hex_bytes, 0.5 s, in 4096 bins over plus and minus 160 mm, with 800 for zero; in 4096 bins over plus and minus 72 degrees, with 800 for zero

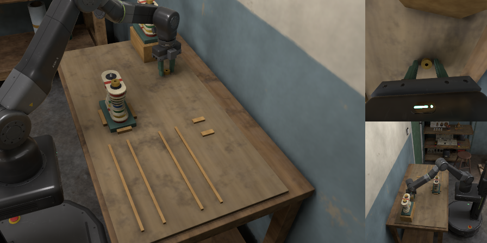R -35 795 1195, 0 100 0, 78 0 62, 42. Camera 823, 3 67 74, 100 -4 0

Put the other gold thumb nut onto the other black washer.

8077FF8038027FF7F1DEC
